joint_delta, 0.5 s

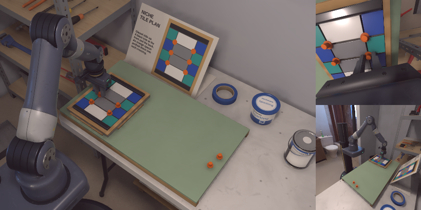R joints -22 50 86 0 44 16, 500 174 816, 0 0 -100, -10 100 0, 22. Torso joints 491. Base. Camera -158 -632 1917, 52 39 -76, 60 -80 0

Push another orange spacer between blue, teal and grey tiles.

R550441532503528445500 B500500500
